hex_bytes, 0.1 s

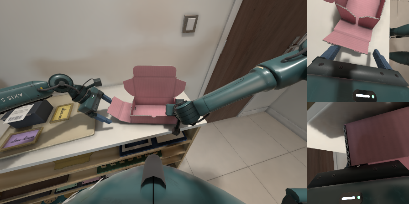R 109 390 372, 2 67 74, -100 0 2, 9. L -200 372 333, 55 83 12, 9 8 -99, 98. Base. Head 0 43. Camera 433, 0 68 73, 100 0 0

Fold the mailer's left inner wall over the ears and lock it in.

81D800820800800800FFF8B380D84C8827C882C12F800800800800800
